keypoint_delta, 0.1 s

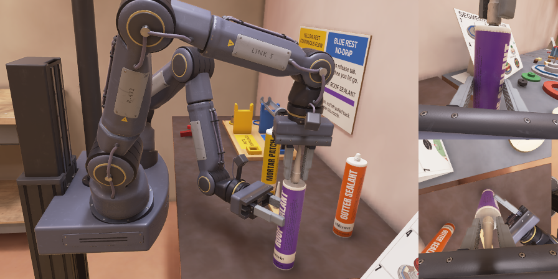R 196 320 651, 0 100 0, -100 0 2, 26. L 190 429 658, 73 0 -69, -69 1 -73, 48. Base. Camera 559, 1 36 93, 100 -4 0

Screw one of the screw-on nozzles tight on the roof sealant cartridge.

R500500500494500521504500478 L500500500506500506495500494 B500500500
